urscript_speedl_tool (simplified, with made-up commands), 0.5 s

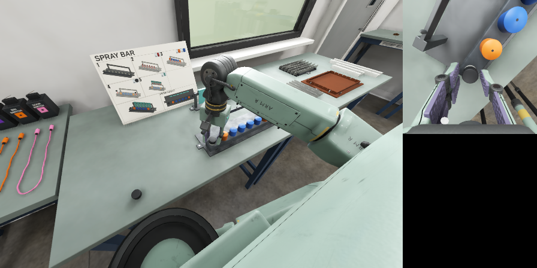R 42 389 329, 0 100 0, 90 0 -44, 37. Base. Camera 453, 0 74 67, 100 0 0

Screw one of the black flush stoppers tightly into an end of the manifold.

speedl(in_tool([0.000, 0.000, 0.001, 0.00, 0.00, -0.46]), a=5)
rq_move(224)
set_base([0.000, 0.000, 0.000])
